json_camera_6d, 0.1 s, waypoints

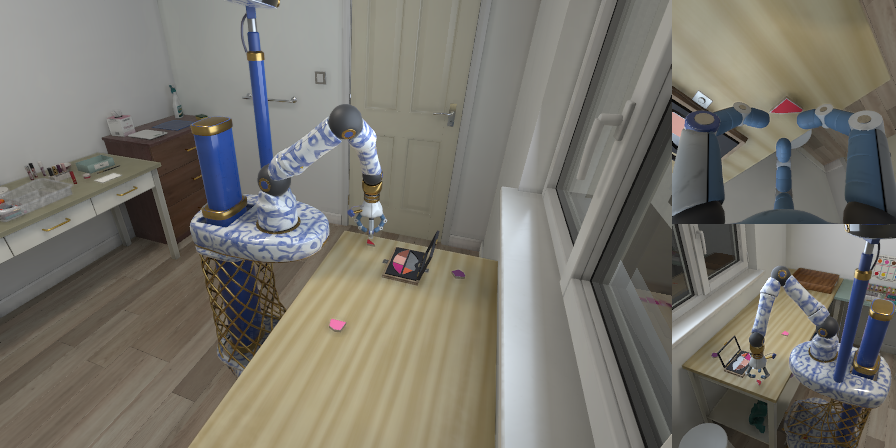R 137 38 1439, 2 87 50, 6 -50 86, 33, tips 0 -26 132, 21 12 132, -21 12 132. Base. Camera 809, 0 -87 -50
{"arm": {"position": [0.137, 0.038, 1.439], "rotation": [-0.998, -0.017, 0.063, 0.063, -0.500, 0.863], "gripper": 0.033, "thumb": [0.000, -0.026, 0.132], "index": [0.021, 0.012, 0.132], "middle": [-0.021, 0.012, 0.132]}, "base": [0.000, 0.000, 0.000]}

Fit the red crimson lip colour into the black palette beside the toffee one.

{"arm": {"position": [0.133, 0.043, 1.446], "rotation": [-0.999, -0.015, 0.045, 0.046, -0.507, 0.861], "gripper": 0.030, "thumb": [0.000, -0.026, 0.132], "index": [0.018, 0.011, 0.131], "middle": [-0.018, 0.010, 0.131]}, "base": [0.000, 0.001, 0.000]}
